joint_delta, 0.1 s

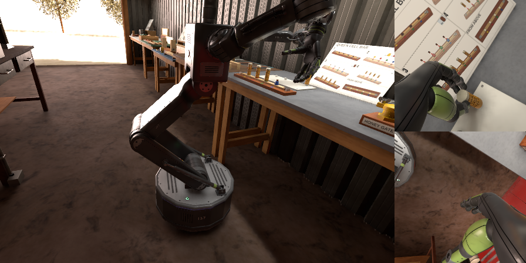R joints 136 53 -124 110 -59 115 -127, 288 -308 1011, -87 -17 -47, 50 -30 -81, 96, tips 15 -12 123, 21 106 124, 4 106 125, -13 107 122, -28 104 102. L joints 97 17 -97 51 -96 52 -158, 711 95 915, 5 -1 -100, -96 29 -6, 20, tips 15 -30 124, 24 -65 125, 6 -66 125, -10 -40 63, -21 -39 57. Torso joints 311. Base. Camera -233 -1052 1132, 19 87 -45, 98 -19 5

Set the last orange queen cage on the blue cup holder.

R501500500501500500501500 L535538492599481526568485t500496499i500502500m500503499r500500498l500500498 B500500500
